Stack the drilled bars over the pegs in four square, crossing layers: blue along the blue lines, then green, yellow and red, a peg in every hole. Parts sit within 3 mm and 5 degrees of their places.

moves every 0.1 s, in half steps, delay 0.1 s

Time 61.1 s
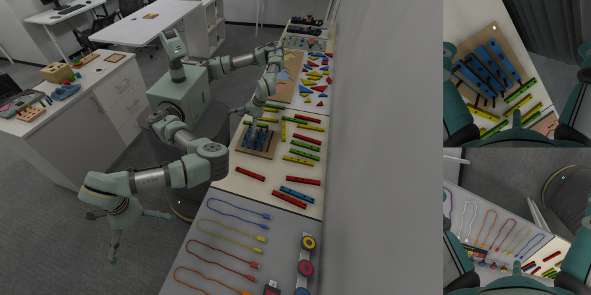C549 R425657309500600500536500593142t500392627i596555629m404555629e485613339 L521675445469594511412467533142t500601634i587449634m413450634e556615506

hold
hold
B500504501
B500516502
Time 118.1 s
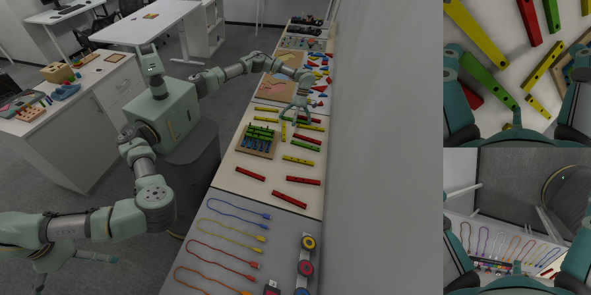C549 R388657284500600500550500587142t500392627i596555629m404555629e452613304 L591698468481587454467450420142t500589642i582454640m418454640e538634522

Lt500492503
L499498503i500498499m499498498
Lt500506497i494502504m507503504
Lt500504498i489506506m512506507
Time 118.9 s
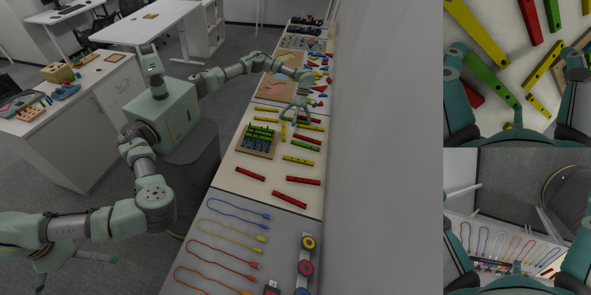C549 R388657284500600500550500587142t500392627i596555629m404555629e452613304 L591698468481587454467450420142t500581645i580458641m419458641e538634522

L498486501
L498470501
L496440497500498500500
L494412494500494500500
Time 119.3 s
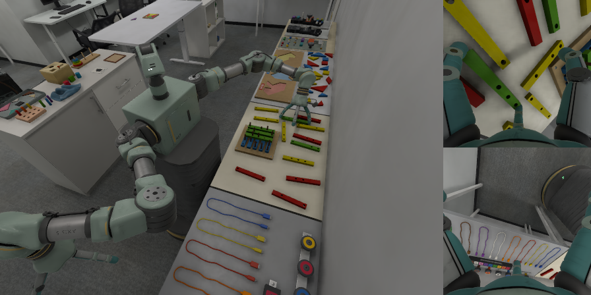C549 R388657284500600500549500587142t500392627i596555629m404555629e452613304 L591695468481587454467450420142t500580646i580459641m419458641e537632522

L490402487500482500500
L485410481500472500500
L481430474500462500500
L480450472500458500500
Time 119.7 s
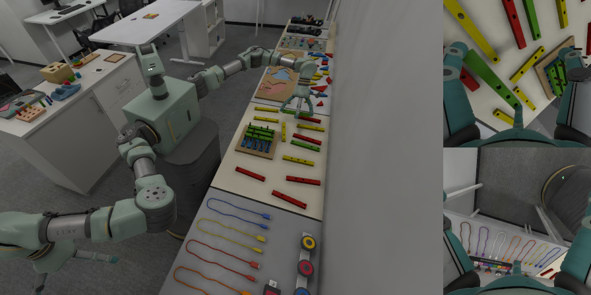C549 R388657284500600500549500587142t500392627i596555629m404555629e452613304 L590679466487587452477451416142t500580646i580459641m419458641e534627527

L481468470500456500500
L482478471500456500500
L480486472500456500500e482496521
L481490474500456500500
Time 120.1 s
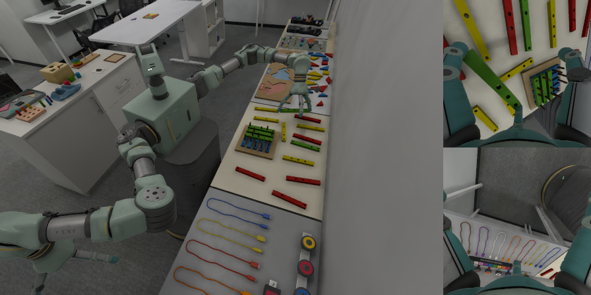C549 R388657284500600500550500587142t500392627i596555629m404555629e452613304 L586674460502587451504451413142t500580646i580459641m419458641e530627532

L479494475500454500500
L480496477500454500500
L480496477500456500500
L481498479498456501500
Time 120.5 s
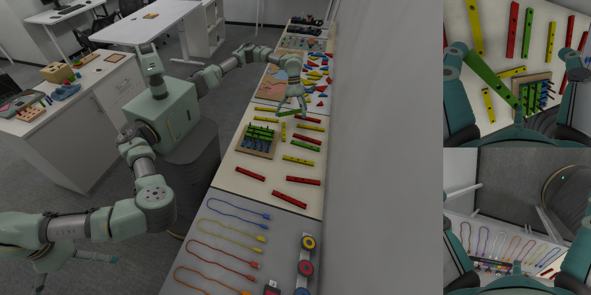C549 R388657284500600500549500587142t500392627i596555629m404555629e452613304 L584673456514587453526451417142t500580646i580459641m419458641e527627535

L479498480498456501500
L478498481500454500500
L478496481500454500500
L478496481500456500500
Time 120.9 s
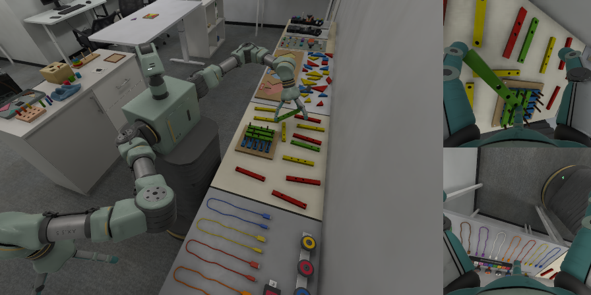C549 R388657284500600500550500587142t500392627i596555629m404555629e452613304 L581674452527587459548451427142t500580646i580459641m419458641e527627535

L479496482500456500500
L477498483500456500500
L475498484500454500500
L475498484501454502500e522478469
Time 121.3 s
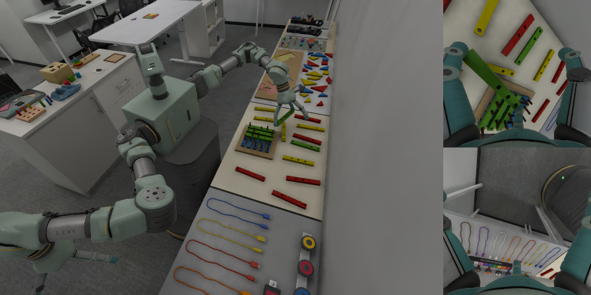C549 R388657284500600500550500587142t500392627i596555629m404555629e452613304 L577673449537587468566451443142t500580646i580459641m419458641e529626533

L473498485501456502500e523474467
L473496485500456500500
L473498488498456501500
L473498488498454501500
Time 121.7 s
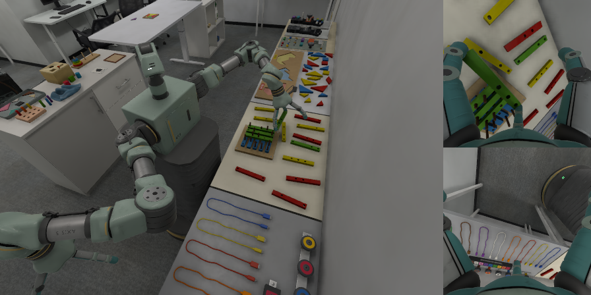C549 R388657284500600500549500587142t500392627i596555629m404555629e452613304 L573673446544587480580451464142t500580646i580459641m419458641e533621527

L473498488500456500500
L470498487500456500500
L468498488501456502500
L468498488501454502500
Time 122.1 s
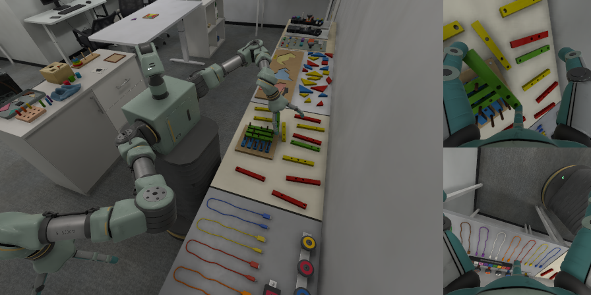C549 R388657284500600500549500587142t500392627i596555629m404555629e452613304 L568674444548587493587452489142t500580646i580459641m419458641e538618518

L465498487500456500500
L465498487500456500500
L464498488500456500500
L464498488501456502500e518478435
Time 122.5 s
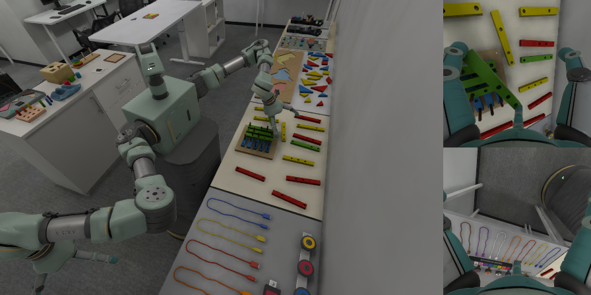C549 R388657284500600500549500587142t500392627i596555629m404555629e452613304 L561674442548588508586452517142t500580646i580459641m419458641e542614507

L464500488501456502500e516480434
L464500488500456500500
L461500488498456501500
L458500487498456501500
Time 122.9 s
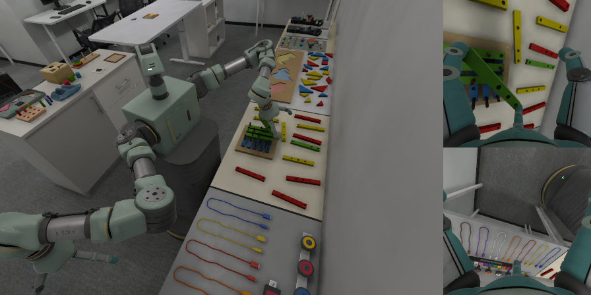C549 R387657284500600500550500587142t500392627i596555629m404555629e452613304 L556674440544588520579452537142t500580646i580459641m419458641e545611495

L458500487498456501500
L460500486500456500500
L460500486500456500500
L457502485501456502500
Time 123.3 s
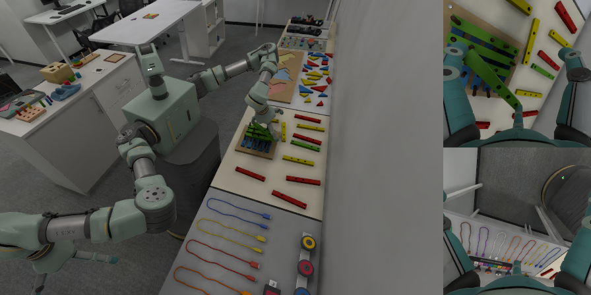C549 R387657284500600500549500587142t500392627i596555629m404555629e452613304 L547674437535588532564452561142t500580646i580459641m419458641e547611485

L456502483498456501500
L454504484498456501500
L457504485500458500500e505508456
L460506486500462500500e502506460
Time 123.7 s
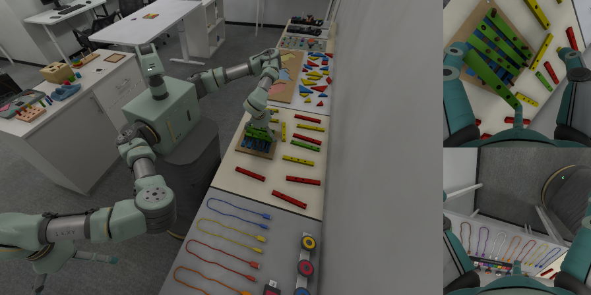C549 R387657284500600500549500587142t500392627i596555629m404555629e452613304 L540675434526588539547453575142t500580646i580459641m419458641e548613476

L470504487500470500500
L477504492498478501500
L487502498498486501500
hold
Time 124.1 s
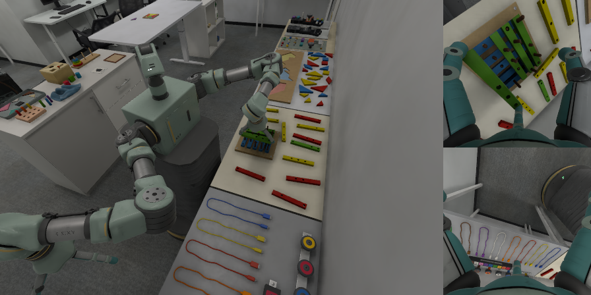C549 R387657284500600500550500587142t500392627i596555629m404555629e452613304 L534676432518588543532453582142t500580646i580459641m419458641e548615472

L499500503500498500500
L499498503
hold
hold
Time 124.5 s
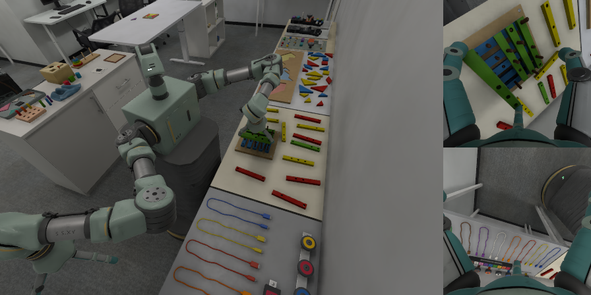C549 R387657284500600500549500587142t500392627i596555629m404555629e452613304 L534677432517588544531453583142t500580646i580459641m419458641e549615471

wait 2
L500498504
hold
L500498504
hold
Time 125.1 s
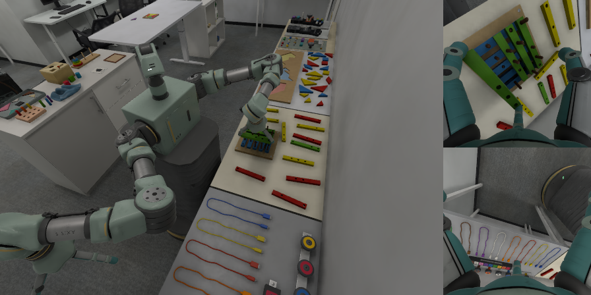C549 R387657284500600500550500587142t500392627i596555629m404555629e452613304 L534677432518588544531453583142t500580646i580459641m419458641e549615472

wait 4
L500508504498500501500
L500518504496498500500
L498524505
L499522503
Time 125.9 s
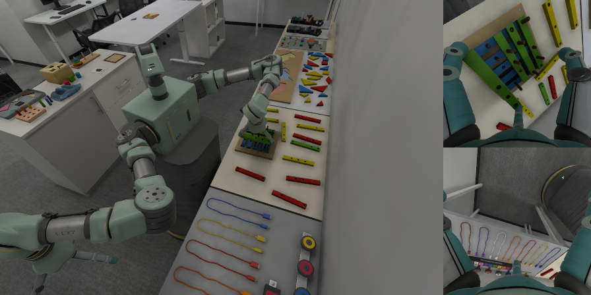C549 R387657284500600500550500587142t500392627i596555629m404555629e452613304 L534679433517589543530454584142t500580646i580459641m419458641e549618473

L499520503
L499524503
L497536504
L499544503
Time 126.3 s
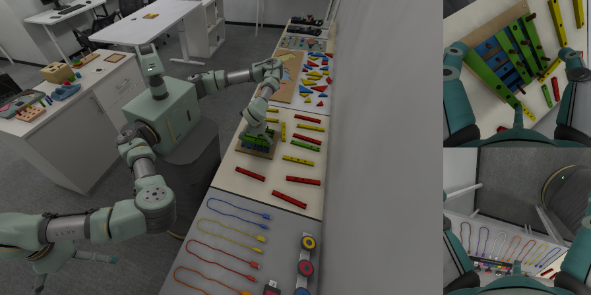C549 R387657284500600500549500587142t500392627i596555629m404555629e452613304 L534684433517589542530454584142t500580646i580459641m419458641e550621472

L499542503
L499532503
L498518501
hold
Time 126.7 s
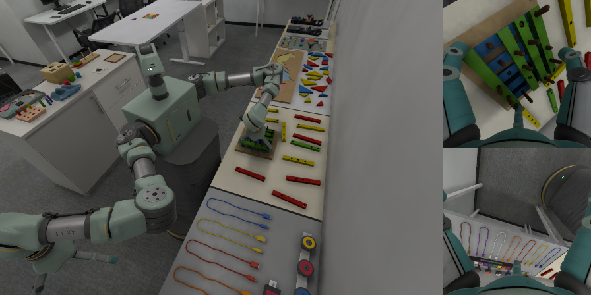C549 R387657284500600500549500587142t500392627i596555629m404555629e452613304 L534691433517589542530454584142t500580646i580459641m419458641e551626472

hold
L499498503
hold
hold
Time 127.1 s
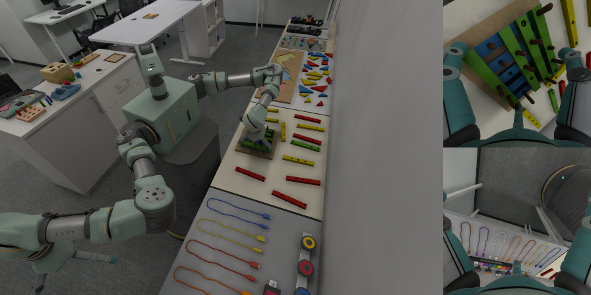C549 R387657284500600500550500587142t500392627i596555629m404555629e452613304 L534691433517589542530454584142t500580646i580459641m419459641e551627472

hold
Li487504506m514504506
Lt500503499i490503505m511503505
L500498504t500511494i498498500m503498500
Lt500518490i506493495m495493495
L501498506t500517490i507492493m493492493
Li507492493m493492493
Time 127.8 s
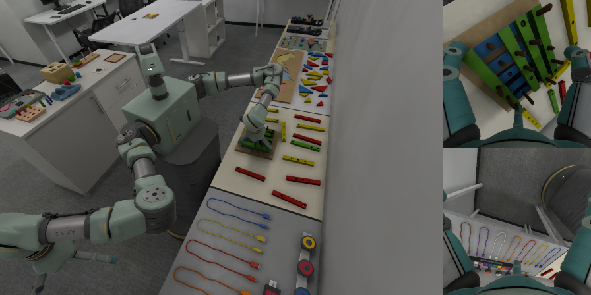C549 R387657284500600500550500587142t500392627i596555629m404555629e452613304 L534691433517589542530454584142t500594639i583455639m417455639e551627472

L501496506i503495496m496495496
L500482504m499498499
L498464505
L499442503
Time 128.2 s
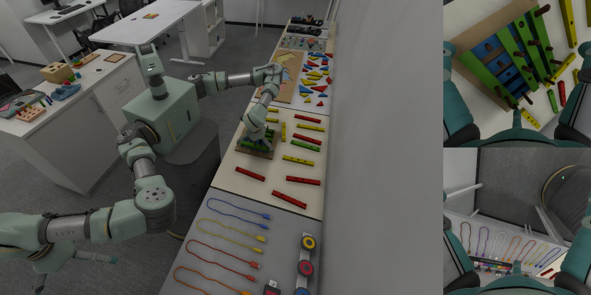C549 R387657284500600500549500587142t500392627i596555629m404555629e452613304 L535690433517589542530454584142t500601634i587450634m412449634e550625473

L504430503
L523434501
L549448502502502499500
L582466502503504501500
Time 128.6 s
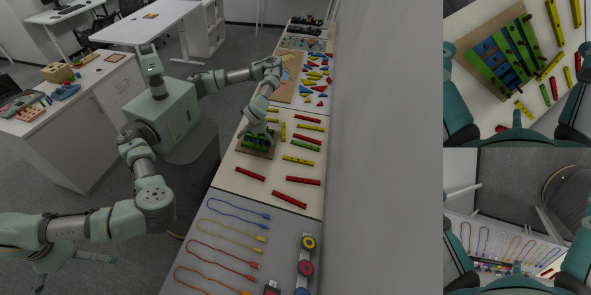C549 R387657284500600500549500587142t500392627i596555629m404555629e452613304 L537678433517589542531455584142t500601634i587449634m412449634e549615475

L608478501503506501500
L622486500502506499500
L626492500503506498500
L626496500503506496500
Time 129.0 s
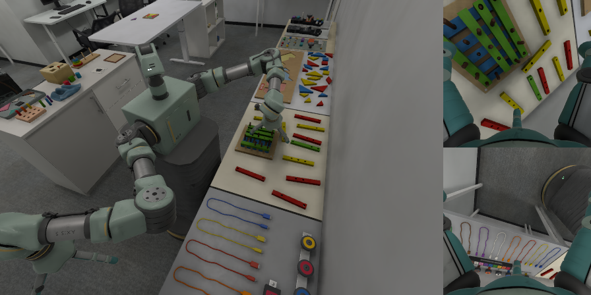C549 R388657284500600500550500587142t500392627i596555629m404555629e452613304 L556675433518588543533453582142t500601634i587449634m412449634e547611477

L626502500503506498500
L625506498503506498500
L623512498503506498500
L614520498503508496500
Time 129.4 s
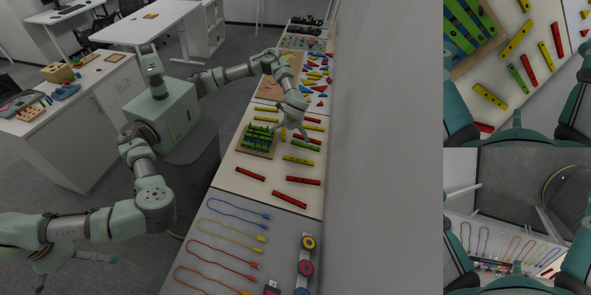C549 R387657284500600500549500587142t500392627i596555629m404555629e452613304 L583676433519587545536451579142t500601634i587449634m412449634e548612472

L598526500
L572528498
L547524499
L522516499499502498500
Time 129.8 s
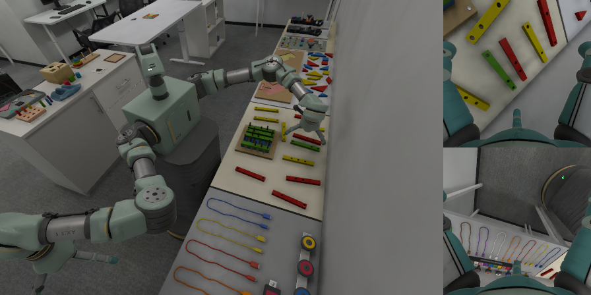C549 R388657284500600500549500587142t500392627i596555629m404555629e452613304 L598680432521587545538450578142t500601634i587449634m412449634e549617466

hold
L499500503
hold
hold
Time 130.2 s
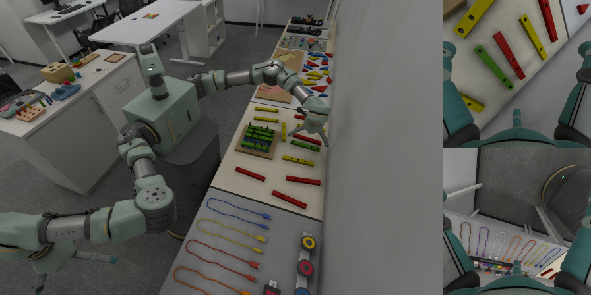C549 R387657284500600500549500587142t500392627i596555629m404555629e452613304 L599681432522587545538450578142t500601634i587449634m412449634e549618465

L503506510
L506518519502502499500
L511542528
L512560530
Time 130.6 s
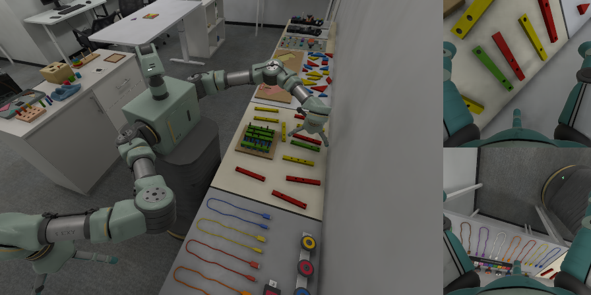C549 R387657284500600500550500587142t500392627i596555629m404555629e452613304 L600684434523586545538450578142t500601634i587449634m412449634e549620467

L508568523
L503560514
L501544506
L499528503
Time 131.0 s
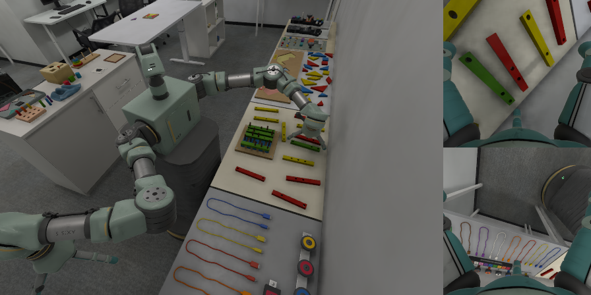C549 R388657284500600500550500587142t500392627i596555629m404555629e452613304 L602696437522586545538449577142t500601634i587449634m412449634e551628469

L498512501
hold
hold
hold
hold
